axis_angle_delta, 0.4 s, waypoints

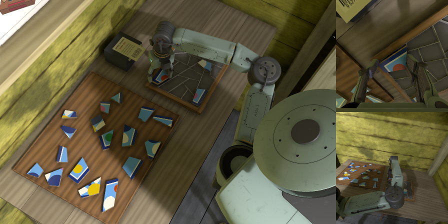R 717 -165 51, 0 0 -100, -32 -95 0, 68. Base. Camera 172 477 1267, 29 -39 -87, -70 -71 9

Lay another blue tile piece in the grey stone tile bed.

position: 0.0 0.0 -0.8; rotation: -0.08 -0.18 0.98 0.2; gripper: 6.3
base: 0.0 0.0 0.0
